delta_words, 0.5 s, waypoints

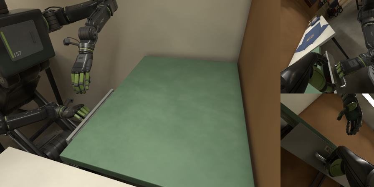R -269 575 678, 77 57 -27, 54 -82 -19, 0, tips 13 44 122, 20 49 124, 3 45 124, -12 49 120, -28 55 109. L -279 399 703, 0 100 -4, 22 4 97, 76, tips 15 -1 124, 21 -92 126, 4 -92 125, -12 -93 122, -27 -91 109. Base. Camera 1271, -4 55 84, 100 7 0

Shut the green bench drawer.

R right 52 up 5 near 19 tipaway 0t507532482i499483491m501493496r501499500l501497499 L right 0 close 1t500500500i500500500m500500500r500500500l499497499 B500500500
